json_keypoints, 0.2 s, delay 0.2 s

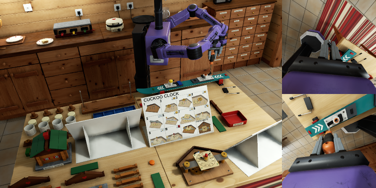R 455 -89 230, 0 -3 -100, -99 -15 1, 33. L 535 141 169, 0 0 -100, 70 -71 0, 12. Base. Camera 245 -1825 1078, -17 80 -57, 98 17 -6
{"right": {"points": [454.6, -85.5, 349.6, 480.5, -85.4, 229.6, 428.6, -93.5, 229.8]}, "left": {"points": [534.7, 140.9, 288.5, 546.2, 129.7, 168.5, 523.7, 152.3, 168.5]}, "base": [0.0, 0.0, 0.000]}

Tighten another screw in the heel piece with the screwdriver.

{"right": {"points": [459.8, -86.8, 354.9, 465.4, -95.2, 234.9, 447.5, -85.4, 235.1]}, "left": {"points": [535.8, 140.5, 288.4, 543.0, 133.6, 168.4, 528.9, 147.8, 168.4]}}
